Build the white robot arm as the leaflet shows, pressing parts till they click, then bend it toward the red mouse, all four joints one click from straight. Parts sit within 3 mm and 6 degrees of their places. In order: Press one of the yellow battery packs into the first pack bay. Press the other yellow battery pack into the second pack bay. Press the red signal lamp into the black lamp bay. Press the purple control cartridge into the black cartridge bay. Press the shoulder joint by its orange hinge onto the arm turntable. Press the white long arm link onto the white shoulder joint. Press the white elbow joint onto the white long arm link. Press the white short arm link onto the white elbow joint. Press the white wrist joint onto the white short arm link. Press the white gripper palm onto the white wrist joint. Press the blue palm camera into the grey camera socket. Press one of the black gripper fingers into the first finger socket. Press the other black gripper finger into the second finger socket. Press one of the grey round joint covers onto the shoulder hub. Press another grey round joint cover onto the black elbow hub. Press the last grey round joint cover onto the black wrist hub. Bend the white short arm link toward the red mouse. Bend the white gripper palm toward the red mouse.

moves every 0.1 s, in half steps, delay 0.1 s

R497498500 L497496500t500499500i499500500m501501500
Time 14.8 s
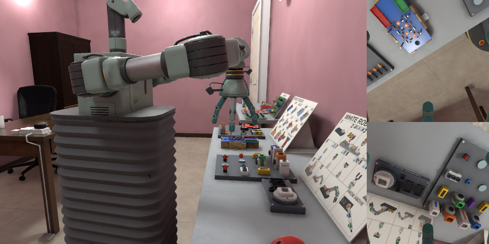C511 R544541460500600500526500596142t500418647i571541647m429541647e513489397 L568525580500600500474500403142t500582647i571459647m429459647e545483516

R488498484500502500500 Lt500491500i492505500m508505500
R473498460500506500500 Lt500488500i490506500m510506500
R454498432500512500500 Lt500489500i490506500m510505500
R440498410500516500500 Lt500492500i491505500m510505500
R431498397500518500500 Lt500494500i490506500m510505500
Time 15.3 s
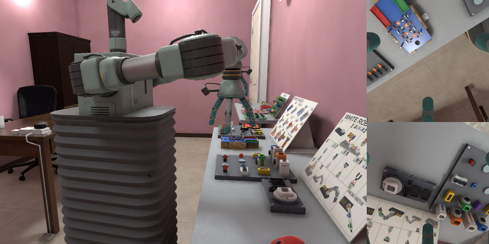C511 R540541454500600500530500595142t500418647i571541647m429541647e510490391 L569526580500600500474500403125t500570647i561465647m439465647e545483516

R427496392500518500500 Lt500495500i490505500m509506500
R427498392500520500500 Lt500495500i490505500m509506500
R428498394500520500500 L497498500t500493500i490506500m510506500
R430498395498520501500 Lt500492500i490506500m510506500
R430498395500518503500 Lt500491500i490506500m510506500
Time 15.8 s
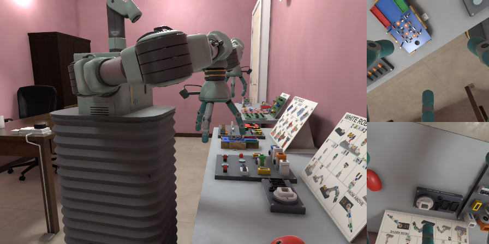C511 R522541427501600501546499589142t500418647i571541647m429541647e491492367 L568525580500600500474500403093t500559647i545474647m455474647e545483516

R428498394500518503500 Lt500492500i490506500m510506500
R428498394500518500500 Lt500492500i490506500m511506500
R430498395500518500500 Lt500492500i489506500m511506500
R430498395498518501500 Lt500489500i495503500m505503500
R430498395498520501500 Lt500488500i495503500m505503500
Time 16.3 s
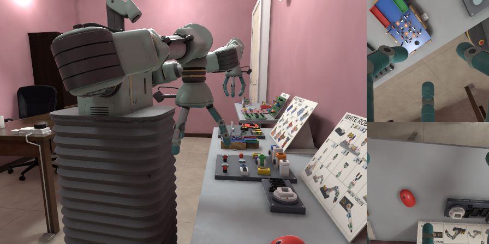C511 R507541404501600501557499582142t500418647i571541647m429541647e463494350 L568525580500600500474500403064t500548647i531482647m469482647e545483516

R430496395498520501500 Lt500487500
R435496406500518500500 Lt500495499i493504498m507504498
R446498421498514501500 Lt500484495i479512491m521512491
R463498447498510501500 Lt500494498i494503498m506503498
R482498476 Lt500500501i506497502m494496502
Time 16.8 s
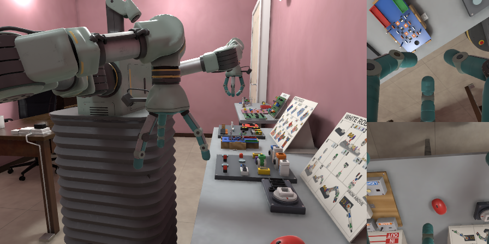C511 R491541379500600501569499572142t500418647i571541647m429541647e433496344 L568525579500600500474500403027t500527644i516491643m484491643e545483516

hold
hold
hold
hold
hold
R498496504 L497496502
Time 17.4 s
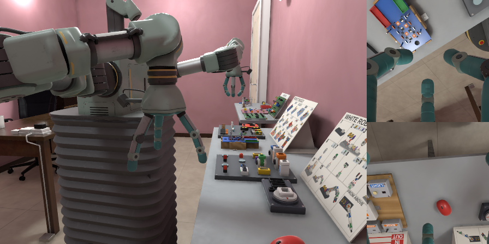C511 R490541377500600500570500571142t500418647i571541647m429541647e429496344 L568525579500600500474500403044t500531647i526485646m474485646e545483516

R498494504 L495496504
hold
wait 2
R497496502
R497488502e503488500 L500490503e500494500
R497474502e503474500 L500476503e500478500
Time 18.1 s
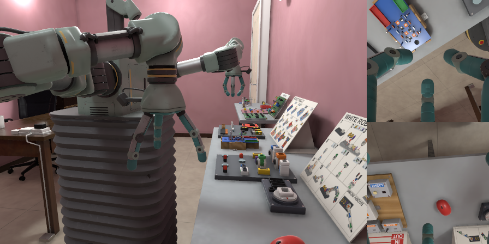C511 R490541377500600500570500571142t500418647i571541647m429541647e429496344 L568525580500600500474500403044t500531647i526485646m474485646e545483516

R500456503e504460499 L498458504e500462500
R498442504e507452500 L497444502e500448500
R500436503e507446500 L497438502e498444501
R498446501e506452501 L498446501e500450500
R498450501e504452499 L498452501e500454500
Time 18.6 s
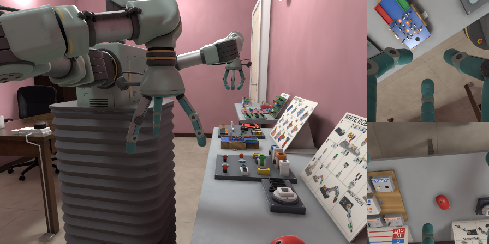C511 R490531377500600500570500571142t500418647i571541647m429541647e429487344 L568515580500600500474500403044t500531647i526485646m474485646e545473516

R497452502e504454499 L500454503e500456500
R500452503e504454499 L500456503e500458500
R498458504e504458499 L498460504e502462499
R498458504e504456499 L497458502e502460499
R497464502e502456499 L497464502e503464498
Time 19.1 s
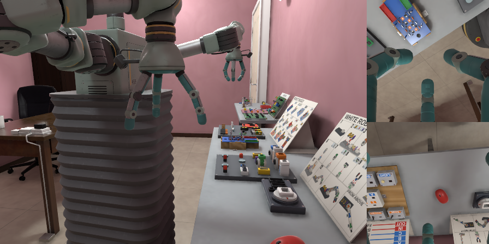C511 R490520377500600500570500571142t500418647i571541647m429541647e429477344 L568504580500600500474500403044t500531647i526485646m474485646e545463516

R498476501e503470500 L498478501
hold
hold
hold
hold
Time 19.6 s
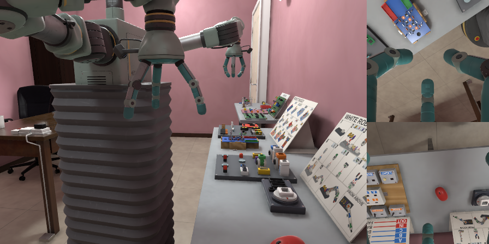C511 R490516377500600500570500571142t500418647i571541647m429541647e429471344 L568500579500600500474500403044t500531647i526485646m474485646e545458516

hold
B500499497
B500497487
B499493470
B499490454
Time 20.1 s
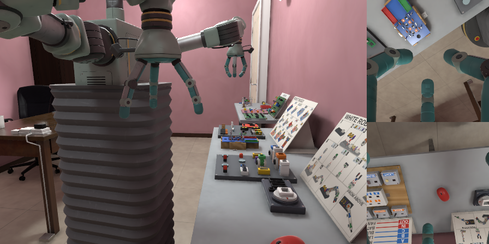C511 R487516376500600500572500569142t500418647i571541647m429541647e427471344 L570500576500600500471500404044t500531647i526485646m474485646e546458514

B498487442
B498485434
B498484433
B498485437
B498488447
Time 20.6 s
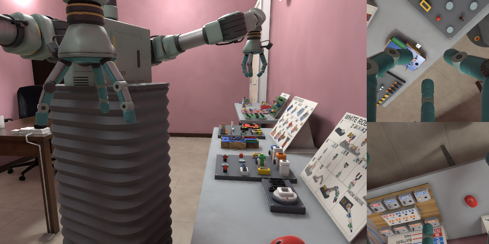C511 R456516360500600500586500552142t500418647i571541647m429541647e393471343 L582500536500600500451500413045t500531647i526485646m474485646e545458484

B499491460
B499495478
hold
hold
hold
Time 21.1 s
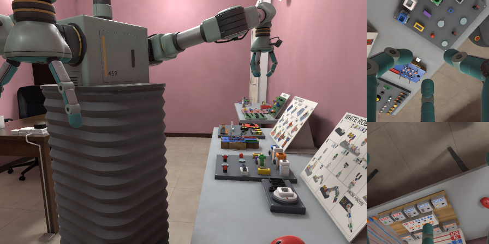C511 R442516356500600500590500543142t500418647i571541647m429541647e374471345 L584500519500600500442500418045t500531647i526485646m474485646e542458467

hold
hold
L496496501
L498498504
R501496504 L500502507
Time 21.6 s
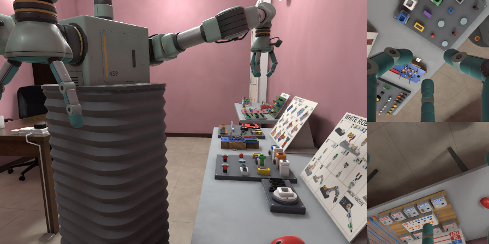C511 R442516355500600500590500543142t500418647i571541647m429541647e374471345 L584500519500600500443500418045t500531647i526485646m474485646e542458467

L502506509503498500500
L500508510504496502500
L498508511507496502500
L496510515508494504500e504526499
L496512518511494504500e508538501
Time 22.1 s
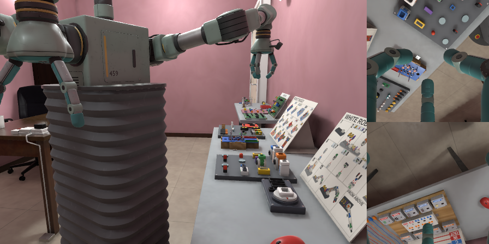C511 R442516356500600500590500543142t500418647i571541647m429541647e374471345 L585502521499600503444502417045t500531647i526485646m474485646e542460467

L497516520512494506500e510544503
L497520522514492505500e506542501
L497522522516492505500e507548502
L495522526516490505500e508556504
Re506496498 L495520526519490506500e506558505
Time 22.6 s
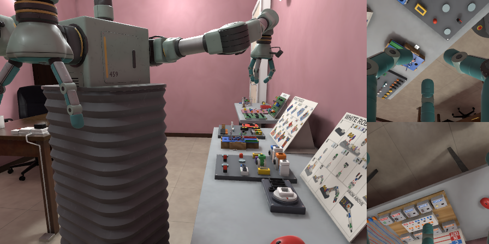C511 R442516356500600500590500543142t500418647i571541647m429541647e374471345 L584506525494599514449509414045t500531647i526485646m474485646e544469467

L494526529520490507500e506558508
L492532529523490508500e503570508
L492526529526490508500e499574508
L492526529528490507500e497574510
L491532532530490507500e494578512
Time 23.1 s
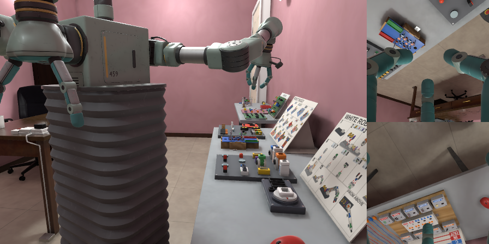C511 R442516356500600500590500543142t500418647i571541647m429541647e374471345 L582512532486594532456523413045t500531647i526485646m474485646e545484469

L490534533530492507500e493584518
L488532531533492508500e488590521
L488532531535494507500e485592526
L490530530538496507500e479594528
L492528529539500509500e476594535
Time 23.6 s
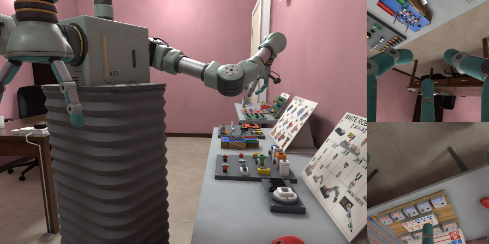C511 R442516356500600500590500543142t500418647i571541647m429541647e374471345 L580520539478581554459543419045t500531647i526485646m474485646e542505473

L494524529540506510500e473594540
L500518527543516511500e467594547
L511508524546526515500e465590553
L522498516546536521500e466584558
L532490506546544528500e468572561
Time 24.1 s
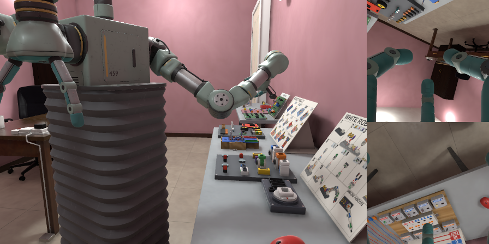C511 R442516356500600500590500543142t500418647i571541647m429541647e374471345 L580523546480555581446563444045t500531647i526485646m474485646e536527483

L540482493545550534500e472562563
L543480481545554541500
L545486467546554548500
L544496455551554555500
L541508445556552558500
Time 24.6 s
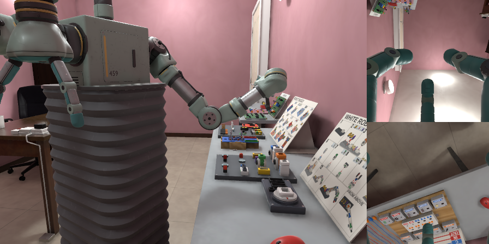C511 R442516356500600500590500543142t500418647i571541647m429541647e374471345 L591519542507518598414552497045t500531647i526485646m474485646e529542498

L535522437558550561500
L529538431562548563500
L522552429564548562500
L517566430563550555500e471524592
L514570435557556543500e478512604
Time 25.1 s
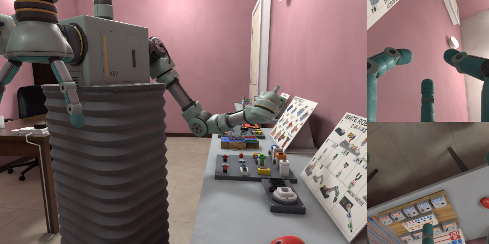C511 R442516356500600500590500543142t500418647i571541647m429541647e374471345 L600526525546484587411494546045t500531647i526485646m474485646e520551515

L517570445542566526500e488496621
L519558456516576511500e501476632
L521542464488582501500e513454635
L514526469463582500500e521438629
L503520470448580507500e525424621
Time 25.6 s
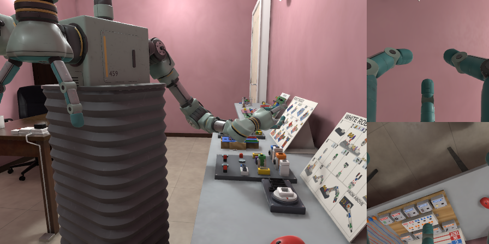C511 R442516356500600500590500543142t500418647i571541647m429541647e374471345 L605539512584477549446470579045t500531647i526485646m474485646e518549543

L487524470439574515500e525414614
L468532471438568527500e524406606
L450540477439560538500e521398599
L432552486442550553500e520390590
L420562503445536566500e519382578
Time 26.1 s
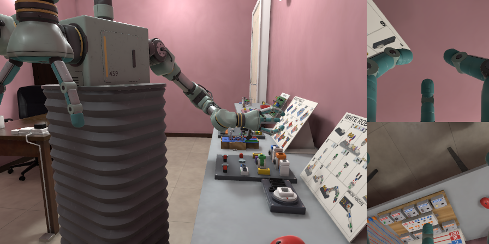C511 R442516356500600500590500543142t500418647i571541647m429541647e374471345 L599549503600506494505516599045t500531647i526485646m474485646e523530570

L416574525452518576500e519382563
L431576551463496577500e519392546
L459568565479480568500e520412527
L488554571490470557500e520436510
L508542571499464546500e518456501
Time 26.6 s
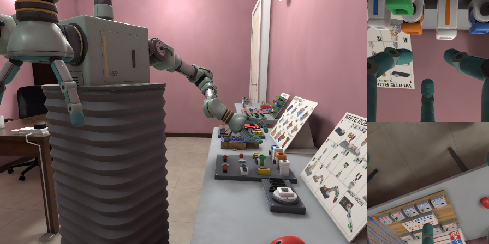C511 R442516356500600500590500543142t500418647i571541647m429541647e374471345 L584568511582554482489546588045t500531647i526485646m474485646e527504584

L519530568503462538500e518470494
L521520564504462532500e517478490
L521516559504464529500e517480490
L518510554502464529500e516484488
L513504548502466529500e516480491
